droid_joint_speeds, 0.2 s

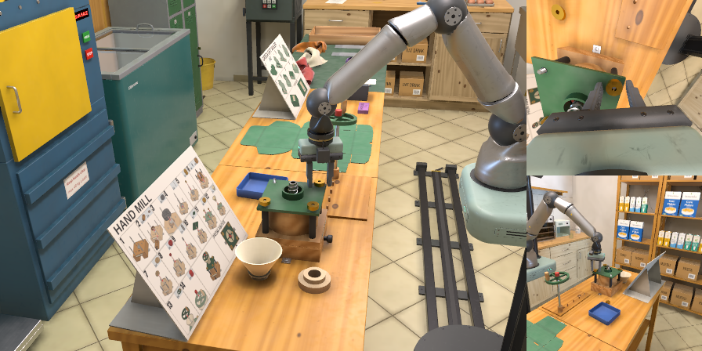R joints -19 31 1 100 0 49 92, 533 176 160, 0 0 -100, -95 -32 0, 42. Torso joints 576. Base. Camera 382 1473 851, 20 -87 -46, -98 -22 -2

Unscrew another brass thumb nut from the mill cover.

[-0.19, 0.00, -0.24, -0.01, 0.17, 0.01, 0.99, 0.98, -0.002, 0.000, 0.000, 0.00]
